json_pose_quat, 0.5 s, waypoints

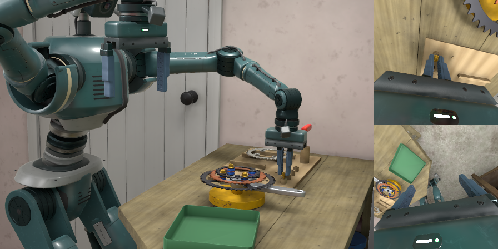R 436 -400 1206, 0 1 -100, -39 -92 0, 110. L 558 225 902, 0 1 -100, -100 0 0, 11. Base. Camera 945 -1261 1339, -42 89 -20, 90 43 1
{"right": {"position": [0.436, -0.400, 1.206], "rotation": [0.003, -0.980, 0.197, 0.003], "gripper": 0.110}, "left": {"position": [0.558, 0.225, 0.902], "rotation": [0.001, -0.707, 0.707, 0.003], "gripper": 0.011}, "base": [0.000, 0.000, 0.000]}

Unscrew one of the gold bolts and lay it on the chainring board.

{"left": {"position": [0.558, 0.225, 0.894], "gripper": 0.009}}
